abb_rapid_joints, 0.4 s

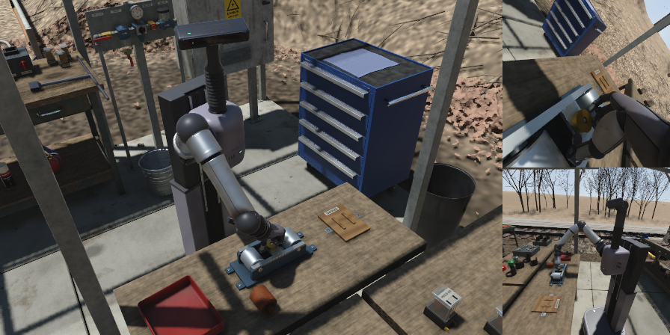R joints 142 21 -5 100 30 -50 -122, 466 -183 926, 1 -1 -100, 11 99 -1, 29, tips 13 11 91, 13 68 91, 5 36 62, -8 34 55. Torso joints 745. Base. Camera 1052 -826 1870, -58 56 -59, 72 69 -4
MoveAbsJ [142.1,21.3,-4.8,99.6,29.9,-50.1,-122.0], vmax, fine, tool0;
g_MoveTo 28.6;
Set_thumb [13.4,10.9,90.9];
Set_index [13.3,67.8,91.5];
Set_middle [5.3,36.5,62.4];
Set_ring [-8.3,34.1,55.0];
Set_torso [745.1];
Set_base [0.0,0.0,0.0];

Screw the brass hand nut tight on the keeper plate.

MoveAbsJ [128.8,15.5,5.0,78.3,5.7,-81.8,-149.2], vmax, fine, tool0;
g_MoveTo 28.7;
Set_thumb [13.5,11.0,90.9];
Set_index [13.6,68.4,91.2];
Set_middle [5.3,36.2,61.9];
Set_ring [-8.3,34.3,55.1];
